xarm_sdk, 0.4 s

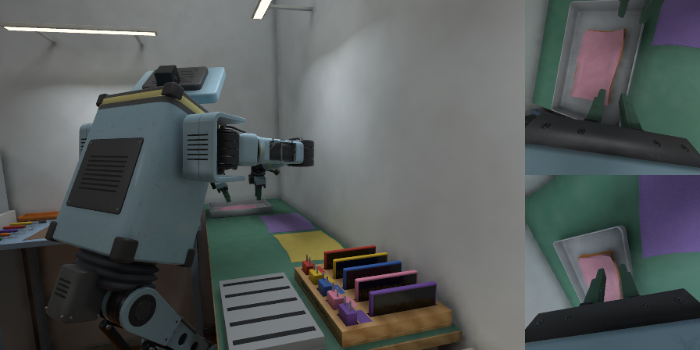R 592 -35 890, 28 22 -94, -68 -64 -35, 25. L 496 73 892, 47 -3 -88, -69 -64 -35, 25. Base. Camera -575 -752 1176, 85 50 -13, 50 -86 -3
right.set_servo_cartesian([591.9, -34.9, 890.3, -159.3, -1.4, -47.6])
right.set_gripper_position(194)
left.set_servo_cartesian([496.3, 73.2, 892.0, -158.5, -18.4, -54.4])
left.set_gripper_position(193)
base.move(0.0, 0.0, 0.0)

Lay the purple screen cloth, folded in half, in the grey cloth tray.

right.set_servo_cartesian([580.9, -112.6, 893.7, -168.1, -5.6, -48.0])
right.set_gripper_position(248)
left.set_servo_cartesian([485.6, -3.7, 895.7, -167.5, -24.2, -52.0])
left.set_gripper_position(247)
base.move(-0.1, -0.1, 0.0)
